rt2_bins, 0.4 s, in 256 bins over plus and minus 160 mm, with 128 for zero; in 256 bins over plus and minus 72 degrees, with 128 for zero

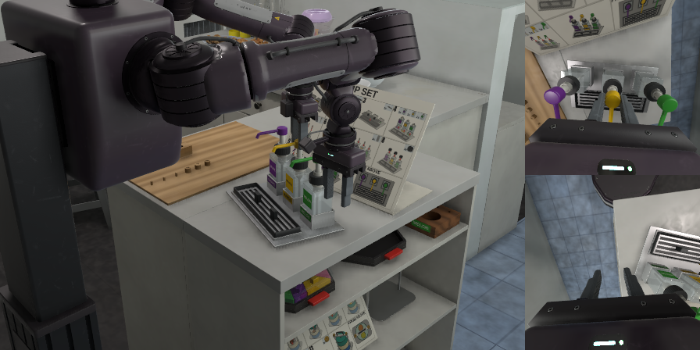R 489 -157 160, 0 0 -100, 4 100 0, 40. L 605 73 187, 1 0 -100, -32 -95 0, 26. Base. Camera -426 -934 783, 60 67 -43, 74 -67 -1

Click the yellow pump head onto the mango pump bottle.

0 129 128 127 128 128 128 161 129 128 139 128 128 128 255 128 128 128
